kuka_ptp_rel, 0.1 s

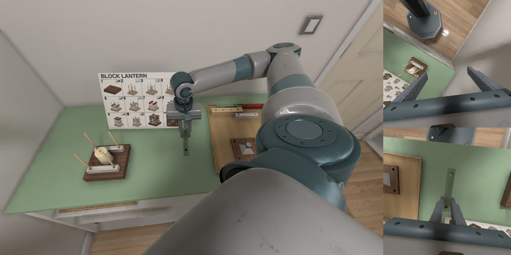R joints 69 69 -85 131 75 -84 106, 428 -347 915, -1 0 -100, 68 73 -1, 21. L joints 101 47 -71 102 -76 115 -121, 562 289 1241, 0 0 -100, 0 100 0, 128. Torso joints 765. Base. Head -46 50. Camera 108 -56 1485, 44 -46 -77, -72 -70 0

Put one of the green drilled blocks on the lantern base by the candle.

R: PTP_REL {A1 1.37, A2 -3.12, A3 0.08, A4 -1.84, A5 1.00, A6 -1.07, A7 1.14}
R: GRIP(0.0)
